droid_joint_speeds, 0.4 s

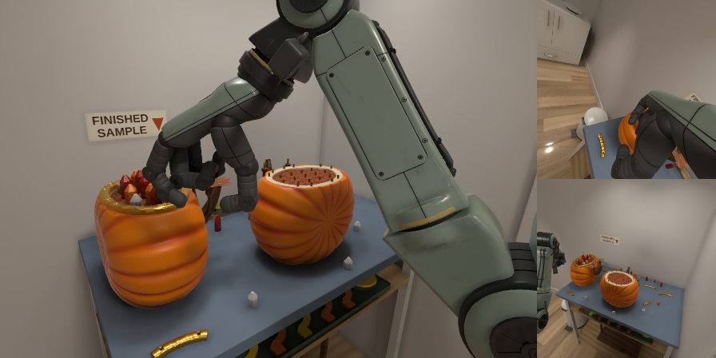R joints -10 11 135 12 -111 -12, 511 136 257, 1 0 -100, 87 49 0, 27, tips 22 25 128, 22 88 130, 8 53 90, -14 48 80. Torso joints 699. Base. Camera 220 336 414, 64 -70 -31, -73 -68 2

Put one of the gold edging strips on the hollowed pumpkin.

[0.05, -0.08, -0.16, 0.14, 0.23, -0.32, 0.76, 0.000, 0.000, 0.000, 0.000, 0.000, 0.000, 0.000, 0.000, 0.000, 0.000, 0.000, 0.000, 0.000, 0.000, 0.000, 0.000]
